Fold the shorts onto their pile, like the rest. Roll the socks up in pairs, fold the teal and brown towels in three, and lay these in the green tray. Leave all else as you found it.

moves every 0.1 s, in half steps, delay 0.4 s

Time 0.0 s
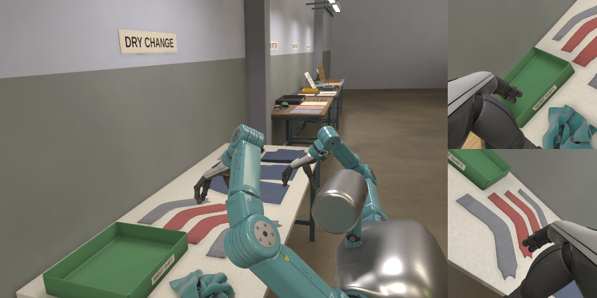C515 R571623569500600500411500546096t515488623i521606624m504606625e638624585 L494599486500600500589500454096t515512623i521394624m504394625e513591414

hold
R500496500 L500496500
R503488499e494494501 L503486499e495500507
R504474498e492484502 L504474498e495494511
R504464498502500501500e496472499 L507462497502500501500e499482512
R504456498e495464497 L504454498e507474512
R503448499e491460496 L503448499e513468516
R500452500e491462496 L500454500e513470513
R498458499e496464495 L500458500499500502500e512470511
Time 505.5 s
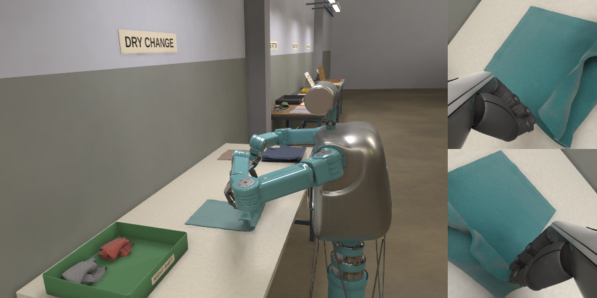C515 R532653645537592489411538526000t513538625i521549625m506552626e577607704 L512653593533592481579462453000t513458624i522455624m506453625e517608519

R473538511495500482500e482506470 L470536511493500485500
R477534509496500485500 L474534509492500487500t505478490i498513493m500506496
R481532506496500488500 L480532508492500490500t503488494i499507496m500503498
R484528506497500491500 L484528506494500491500t502495498i500502499m500500499
R491516503 L491516503t502501500i501498501m500499501
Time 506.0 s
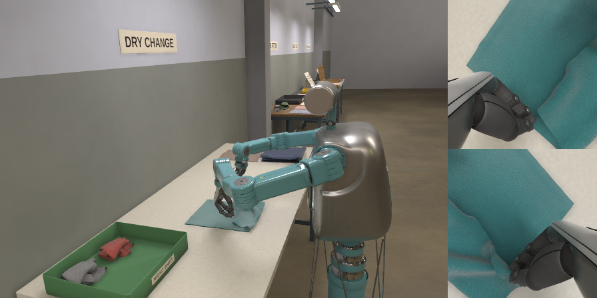C515 R523664649556581483422558523000t513538625i521549625m506552626e572610697 L502664597550581470570442459000t513457623i522453624m505452625e515612531

R497506501 L496506502t501501500m500499501
Lt501501499i500499500
hold
L500498500i501500500
L497492498502506504500t501504501i501495501m500495500
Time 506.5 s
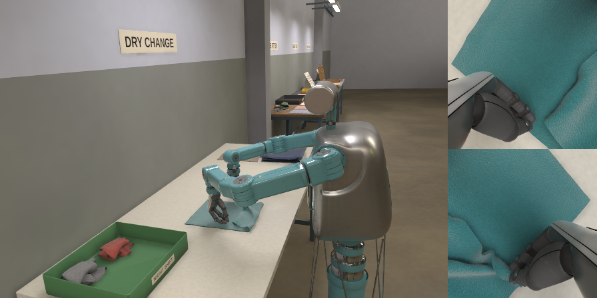C515 R518671651564574481429567521000t514538625i521549625m506552626e568613690 L497672599558574466564433462000t513457623i522451625m504450625e515614540

L495484494506512509500t501512501i502487501m499485502
L495480494509516511500t501517501i500483501m500482501
L495478494511518512500t500514501i500484501m500488500
L495476494511520512500t500508501i498491500m501493499
L494474491511522512500
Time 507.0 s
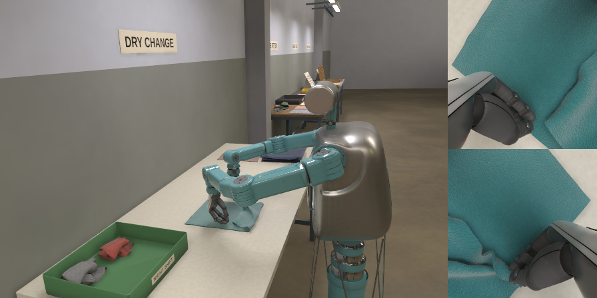C515 R518671650564575481429567521000t514538625i521549625m506552626e569613691 L497671599557575466564433462000t513459622i523449625m504449626e515614540

L496476492513522513500t501501500i499499499
L497480493514522515500t501499500i499501499m500500499
L499486494514524515500e502492465
L502492497514526512500e504494466
L504496498517528507500
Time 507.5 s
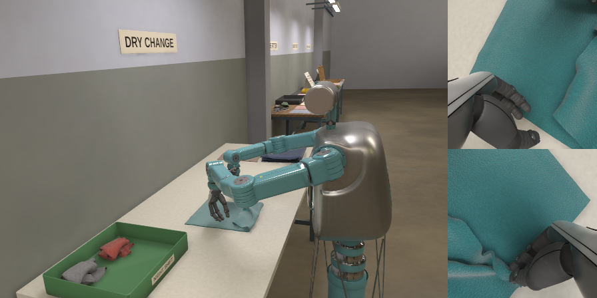C515 R518671651564575481428567521000t514538625i521549625m506552626e569613691 L494666597543583465563444446030t514476624i522430626m504431626e515611532

L507496497519528504500
L509496497519528504500
L511498498520530502500
L514500497520532502500
L517498497520532502500
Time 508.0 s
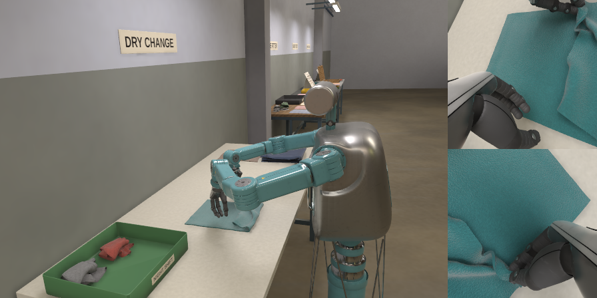C515 R518671651564575481428567521000t514538625i521549625m506552626e568613691 L494662596524592468554460426029t515476624i521431625m504431625e516610523

L519498496522532503500
L519498496522530503500
L519498496519530504500
L521500498519532504500
L521500498520532502500
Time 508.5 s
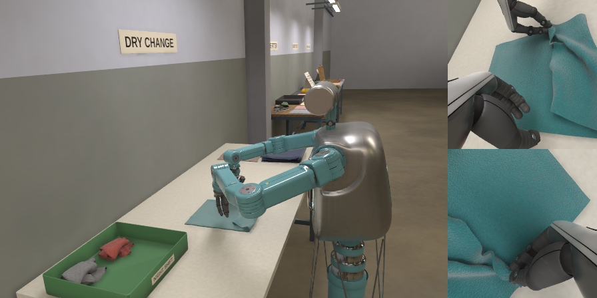C515 R518671651564575481428567521000t514538625i521549625m506552626e569613691 L497662596514597482529479407029t515475624i521431625m504431625e519613514

L520500499520530502500
L518500498520530502500
L518500498519530504500
L517500497519528504500
L516500499518528502500
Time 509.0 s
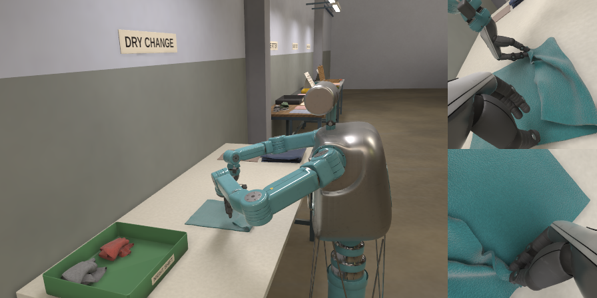C515 R518671651564575481428567521000t514538625i521549625m506552626e569613691 L502661596507600498501498400029t515475624i521431625m504431625e524616507

L513502499516528501500e506508499
L512502501514528500500e502508504
L510508500512526496500e500512510
L509514501511526495500
L508520503508524496500
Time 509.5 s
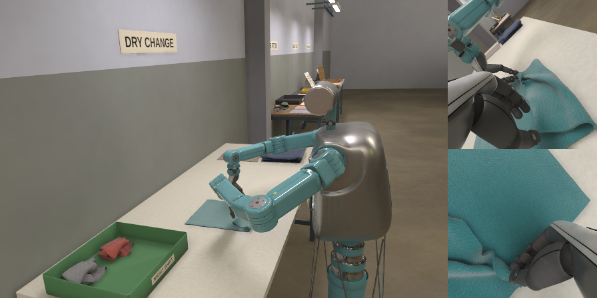C515 R518671650564575481428567521000t514538625i521549625m506552626e569613691 L506661596506599514474515405029t515475624i521431625m504431625e527620504

L509524501507522497500
L506522502507520497500
L504518501505518496500
L503510502502512497500
L502504501
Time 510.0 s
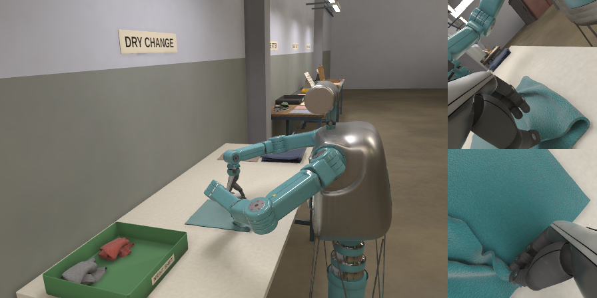C515 R518671650564575481428567521000t514538625i521549625m506552626e569613691 L509663596512597523454526415029t515475624i521431625m504431625e526623507

L500500500
hold
hold
hold
L500512500
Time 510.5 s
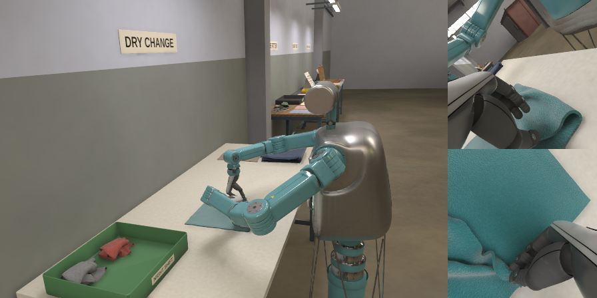C515 R518671650564575481428567521000t514538625i521549625m506552626e569613691 L511668597519595525443531424029t515475624i521431625m504431625e526626511

L501524503
L501530503
L501528503
L501518503
hold
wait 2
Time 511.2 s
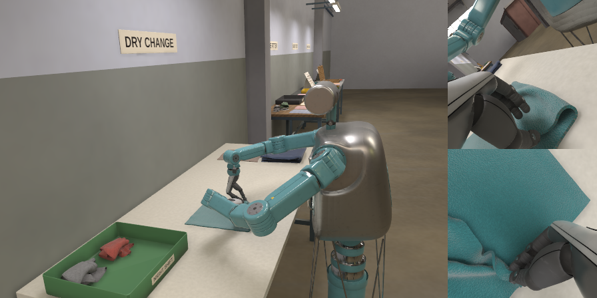C515 R518671651564575481428567521000t514538625i521549625m506552626e569613691 L511672597519595525443531424029t515475624i521431625m504431625e526628512

L502500501501500503500t500495500i500505500m500504500
hold
L503502502i500505500m500504500
Lt500496500i500505500m500504500
L502500504t500496500i500505500m500504500
L502500504t500496500i500505500m500504500
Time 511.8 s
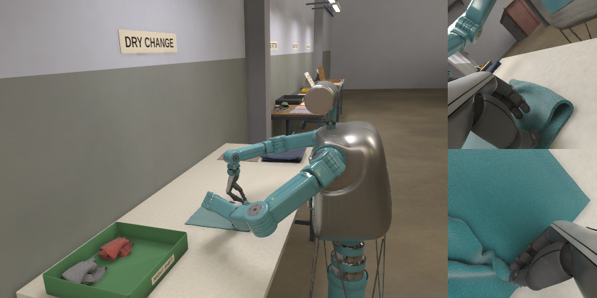C515 R518671651564575481428567521000t514538625i521549625m506552626e569613691 L511674598518595525443531424028t515475624i521432625m504431625e527629513

L502500504t500496500i500505500m500504500
L503502502t500496500i500505500m500504500
L503502502t500496500i500506500m500505500
Lt500495500i500506500m500505500
L502502504t500495500i500507499m500505500
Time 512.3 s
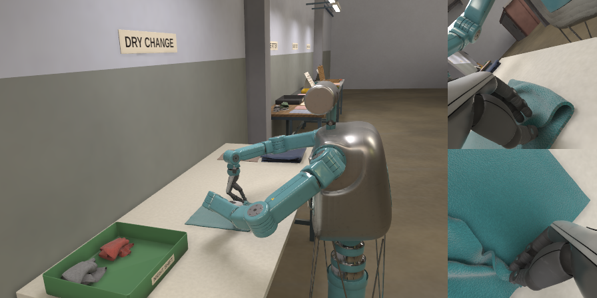C515 R518671651564575481428567521000t514538625i521549625m506552626e569613691 L511674598517595525443530424013t515468624i521440626m504438625e527629513

Lt500494500i500508498m500505500
Lt500492499m500506500
Lt500497499i500503499m500506500
Lm500507499
Lt501488497i499507498m501504498
